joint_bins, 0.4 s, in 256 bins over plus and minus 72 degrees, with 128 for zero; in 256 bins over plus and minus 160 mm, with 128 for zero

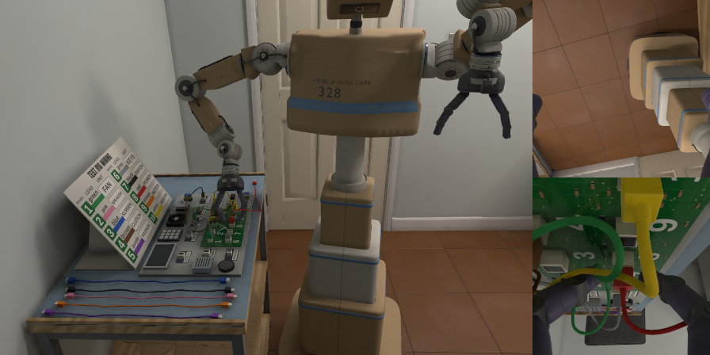R joints 22 76 -100 118 31 -28 -27, 277 -361 42, 62 18 -76, -23 97 4, 30, tips 0 -24 146, 0 22 147. L joints 143 35 -122 104 -84 40 -122, 360 303 416, 0 0 -100, 0 -100 0, 126, tips 0 75 146, 0 -74 147. Torso joints 660. Base. Camera 1364 98 772, -86 -26 -45, -27 96 -5

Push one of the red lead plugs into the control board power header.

145 127 107 128 133 127 130 57 128 129 128 128 128 128 128 128 128 128 128 128 128 255 128 128 128 128 128 128 128 128 128 128
